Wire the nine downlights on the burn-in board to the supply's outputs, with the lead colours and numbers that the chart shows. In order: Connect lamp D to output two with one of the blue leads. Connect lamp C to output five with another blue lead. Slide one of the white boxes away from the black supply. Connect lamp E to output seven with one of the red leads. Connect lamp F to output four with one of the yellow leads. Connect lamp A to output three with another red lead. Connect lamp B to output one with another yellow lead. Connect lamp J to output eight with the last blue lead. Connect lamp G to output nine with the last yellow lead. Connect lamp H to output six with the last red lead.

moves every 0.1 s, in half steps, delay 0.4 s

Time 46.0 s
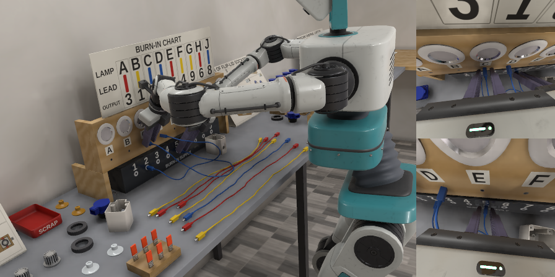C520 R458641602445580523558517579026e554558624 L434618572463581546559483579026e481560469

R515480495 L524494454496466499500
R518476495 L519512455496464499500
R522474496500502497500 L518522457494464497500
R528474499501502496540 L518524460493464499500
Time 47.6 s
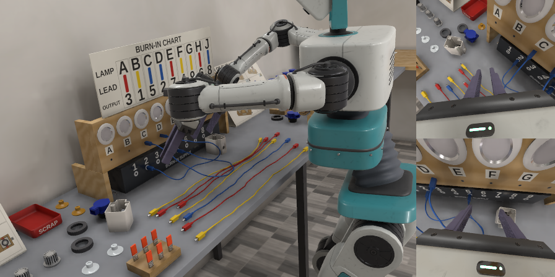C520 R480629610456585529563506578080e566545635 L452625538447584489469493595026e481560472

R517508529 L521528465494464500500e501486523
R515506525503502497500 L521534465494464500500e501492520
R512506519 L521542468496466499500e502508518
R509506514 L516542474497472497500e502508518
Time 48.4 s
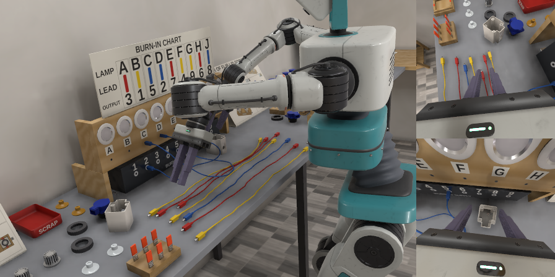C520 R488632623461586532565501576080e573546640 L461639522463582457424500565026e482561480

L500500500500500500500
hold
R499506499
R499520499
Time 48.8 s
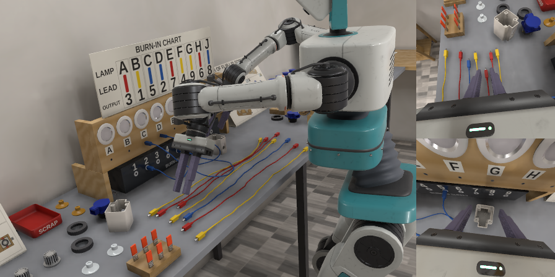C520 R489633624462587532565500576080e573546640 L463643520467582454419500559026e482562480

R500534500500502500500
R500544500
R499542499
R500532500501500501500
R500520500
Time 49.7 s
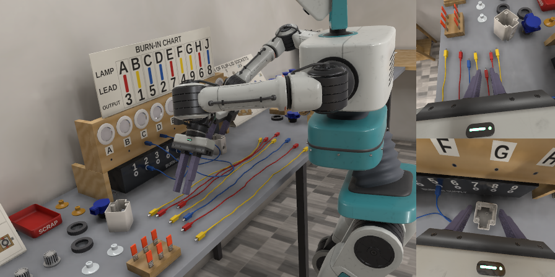C520 R489644624462586533566500576080e570552639 L463643520467582454419500559026e482562481

hold
hold
hold
hold
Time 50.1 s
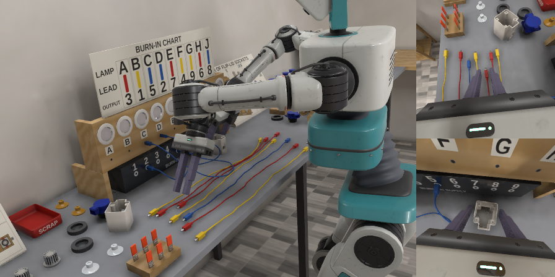C520 R489644624462586533566500575079e570552639 L463643520467582454419500559026e482562481

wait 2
R504496496
R510494493
R515494489
R522496485
R522498482
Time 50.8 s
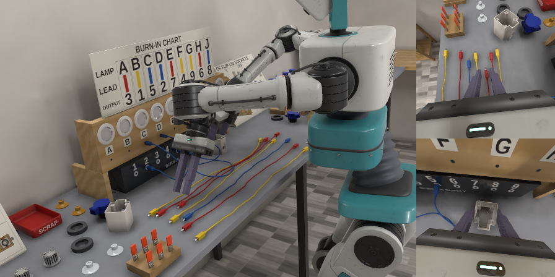C520 R489644624462586533566500575059e570552639 L463643520467582454419500559026e482562481

R521502484
R515504489
R508506494
R504504496
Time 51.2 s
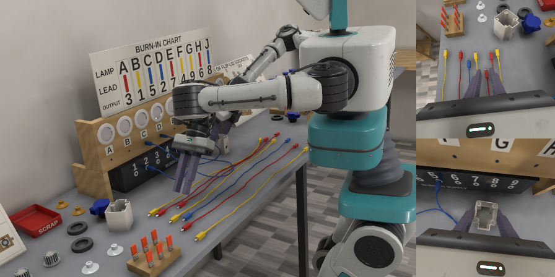C520 R492643621462586533566500576059e572552640 L463643520467582454419500559026e482562481

hold
R500500500
hold
R500500500500500500521
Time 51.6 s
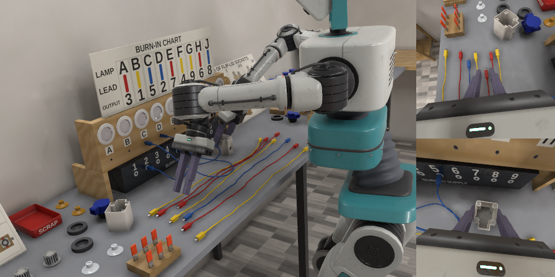C520 R496644619462586533566500575059e572552641 L463643520467582454419500559026e482562481

hold
hold
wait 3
R500498500
R500482500
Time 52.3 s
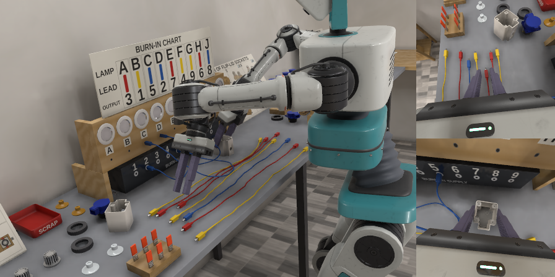C520 R496644619462586533566500575063e572552640 L463643520467582454419500559026e482562481

R501462501
R503436503500502500500e516460504
R509422505500506500460e521450503
R526440516500518500460
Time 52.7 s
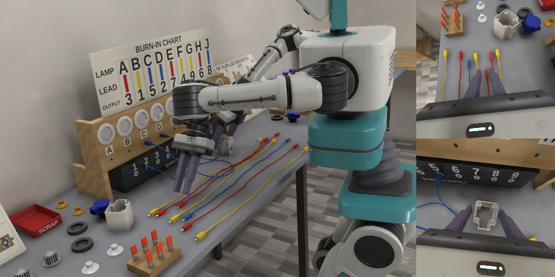C520 R496644619462586533566500576080e572551641 L463643520467582454419500559026e482562481

R545472528501530499460
R552490535503536500500
R555498534503536500500
R557502533503536500460
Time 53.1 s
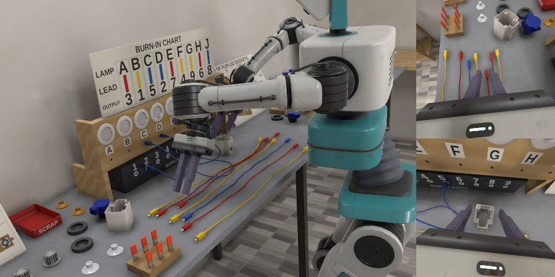C520 R498629620463586535568500573080e577543642 L463643520467582454419500559026e482562481

R557502533503538500500
R557502533503538500500
R557504533501536499500
R555506532501536499500
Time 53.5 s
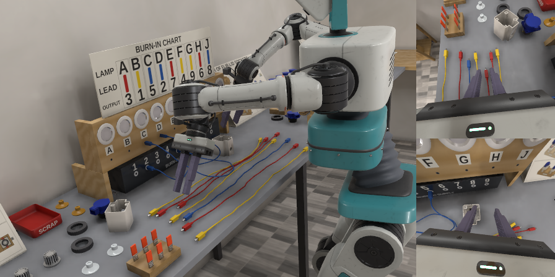C520 R509627627473586544585500553040e581543644 L463643520467582454419500559026e482562481

R555506529504536498500e513498507
R555508526504536498500
R555510526503536500500
R555514526503536500500
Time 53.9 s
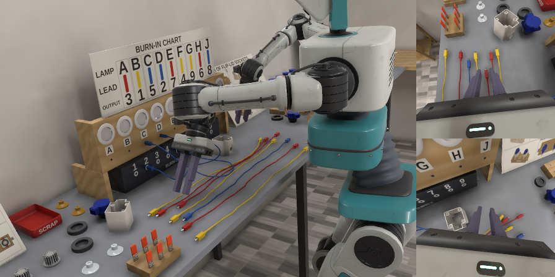C520 R522628634486585551596499527024e585544646 L463643520467582454419500559026e482562481

R553514525503536500500
R552516523503536500500
R552518520501536499500
R550520519501536499500
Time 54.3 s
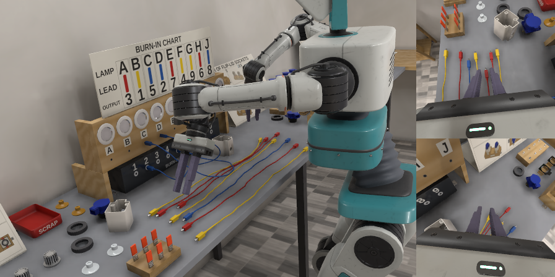C520 R534630641501584555600499499024e588545647 L463643520467582454419500559026e482562481

R548522519503536500500
R546530518503534500500e512510505
R540536515503532500500
R526532510501524501500
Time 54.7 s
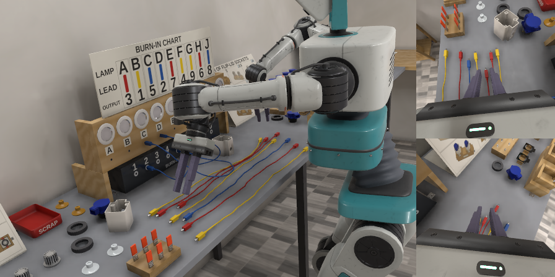C520 R545633646517583553596499472024e592548649 L463643520467582454419500559026e482562481

R517528505500516500500
R509516502500508500500
hold
R500500500500500500500
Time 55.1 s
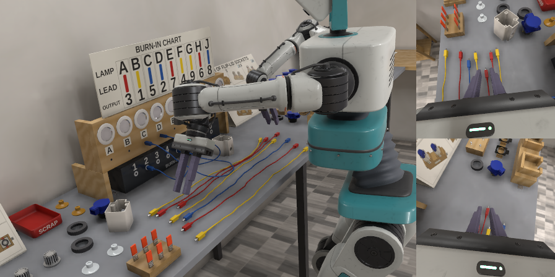C520 R555640649529582549586500448024e593552650 L463643520467582454419500559026e482562480

hold
L500502500
R500510500500502500500 L499512499
R500522500500506500500 L497524497499500501500
R501530501 L499530499
R500530500500502500500 L500532500
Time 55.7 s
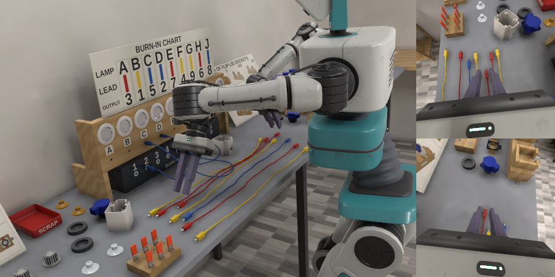C520 R556643650532582547583500444024e593553650 L463643520467582454419500559026e482562480

R500526500 L500526500
R500520500 L500520500
R500510500500500500500 L500512500
hold
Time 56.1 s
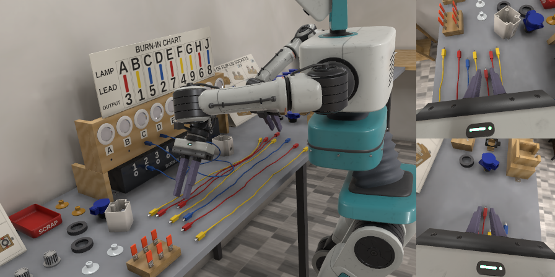C520 R557648650534582547581500441024e591556650 L462648520466582453419500559026e483565482

hold
R500500500500500500476 L500502500500500500474
hold
hold
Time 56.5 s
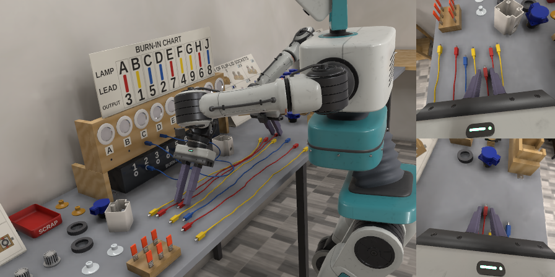C520 R557652650534582547581500441024e590557650 L462652520466582453419500559026e483567482

hold
hold
hold
hold
hold
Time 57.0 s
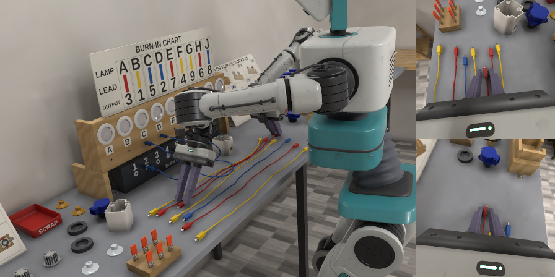C520 R557652650534582547581500441011e590557650 L462652520466581453419500559011e483567482

R493484490500496500500 L500488508501504499500
R484470479499490501500 L501472520503510500500
R472462463500478503500 L501458531504518501500
R461462448500470503500 L502452542506526500500
R455466440500466503500e463476485 L501452547507530501500
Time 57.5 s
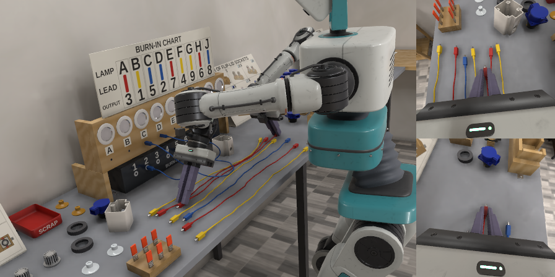C520 R556650649533582547582500442011e590557650 L462651520466582454420500560011e483566482

R452470437499464504500e458476481 L501456547509532502500
R451474436499464504500 L501458547510534501500
R451474436499464504500 L501458547508534500500
R451474436499464504500 L503458547507534501500
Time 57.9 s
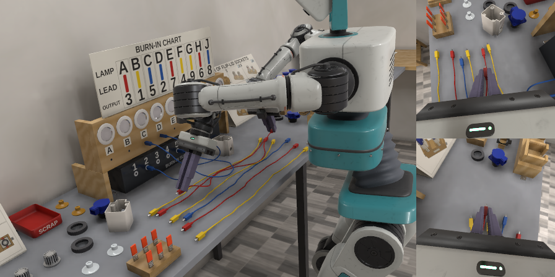C520 R549643640523583552590502457011e587554648 L462642528459583463430497571011e483562482

R451476436499462504500 L503458547507532501500
R452476434499462504500 L503458547510532501500
R452474434497464506500e466478472 L502460548510534501500
R450474433497464506500 L503462549509534502500
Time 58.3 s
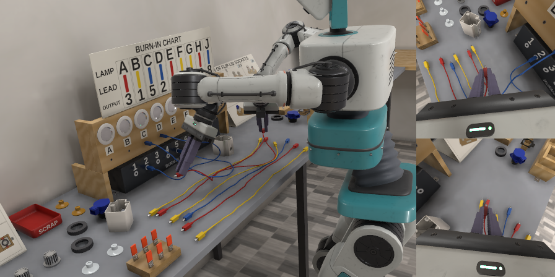C520 R537636624503583555599505487011e576549642 L463632539450585482454491588011e482553481

R452474434499464504500 L505464554507534501500
R447476443499464504500 L504466558508534500500
R441478454499462504500 L502470559510532501500
R431480475499462504500 L503472562510532501500
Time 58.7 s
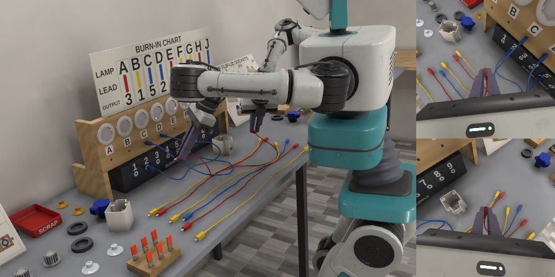C520 R527631609484583553598509516011e568545636 L463623550446584501478484596011e483549478

R422486496497464506500 L504476566509534502500
R415490522499466507500 L504480569509534502500
R408494543499466507500e534498525 L504482572510534501500
R406496555499466504500 L504484572508534500500
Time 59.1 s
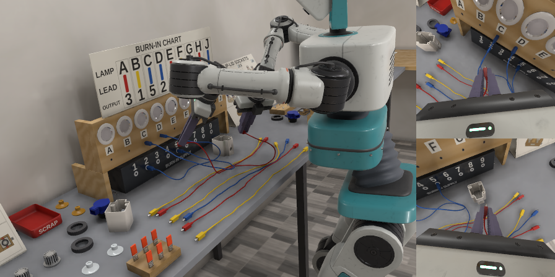C520 R514626599468583545590511543011e564542632 L464616563449583520502478598011e483547477

R410500559499468504500 L503486571508534500500
R421516563500470506500 L500494571510534501500
R433536564500472506500 L497504571510532501500
R458554551499480504500 L491520560509528502500
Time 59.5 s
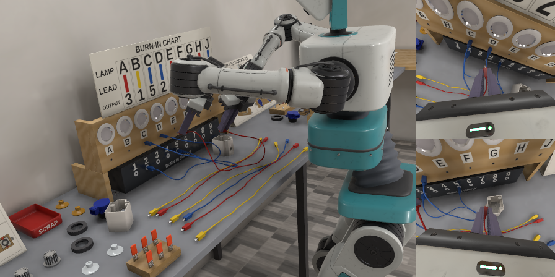C520 R494624606455582534575515564011e570542637 L465612579456581538528473592011e483548480

R482564538499490504500 L486532547506522503500
R494560521499496501500 L489536533504516501500
R499546510e491522498 L491530522503510500500
R500524503500500500500e493506496 L493516510
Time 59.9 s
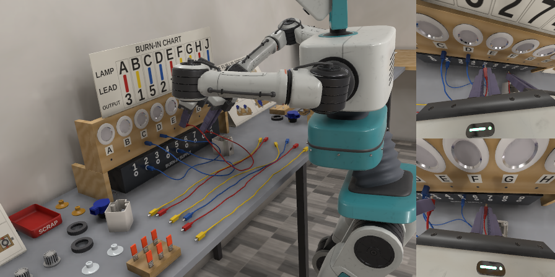C520 R479631619446581524560517578011e573548641 L464612594466578552549468581011e483552484

L497504503501502501500
L500500500
hold
hold
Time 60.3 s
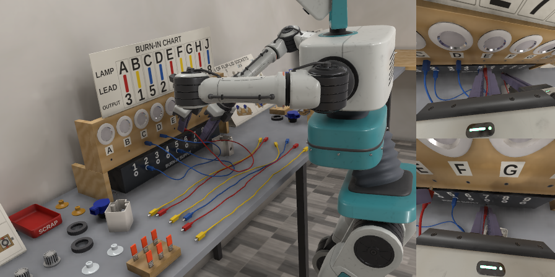C520 R478641622445581523559518579011e573553641 L462619599470577556556466576011e483557487

R497500503 L496500502
R493502507 L492500506499498499500
R490502507 L490500507
R490500507 L490500507
R489498506 L490498507
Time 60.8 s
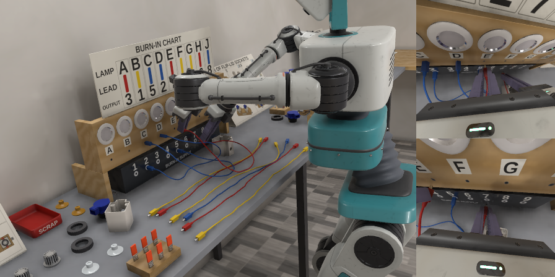C520 R478641622445581523559518579011e573553641 L461619599470576557556466575011e483557486

R489500506 L489498509
R490502507 L489500509
R488500510 L486500509
R485500513 L484500512
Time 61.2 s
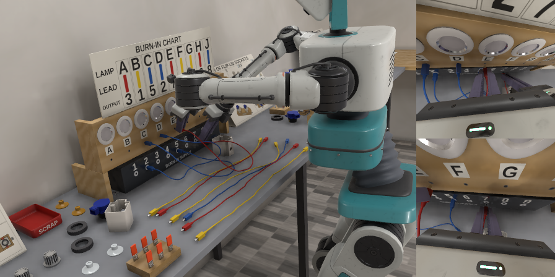C520 R476641624445581523559518579011e572553641 L459618601470577556556466576011e484557489

R481500515 L481502515
R479500516 L479502516
R478502518 L479502516
hold
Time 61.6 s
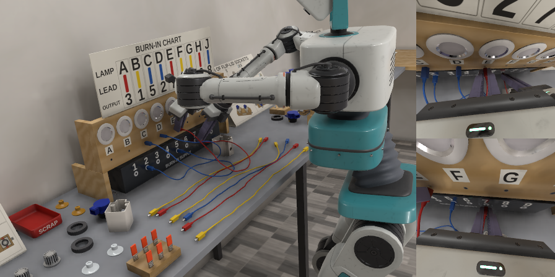C520 R475641624446581522559518579011e571553640 L458618602471578556556466576011e485557490

hold
hold
R490500507 L489502509
R496500504 L494500503
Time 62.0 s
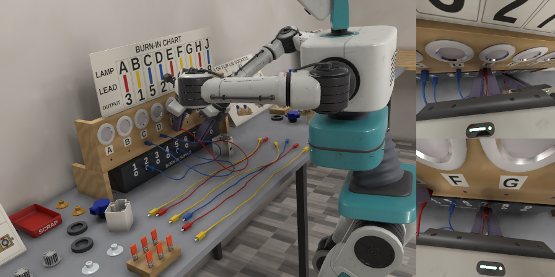C520 R473641625447582522559517579011e570554639 L457618603471578555556467576011e485558492

R500500500 L500500500
R504500498 L501500499
L503500497
hold
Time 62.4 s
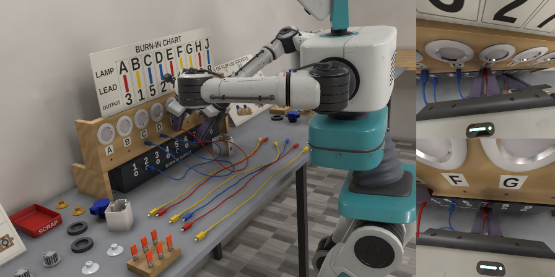C520 R473641625446581522559517579011e571554640 L457618603471578556556466576011e484558491

hold
R504500498501500499515 L503500497500500500515
hold
hold
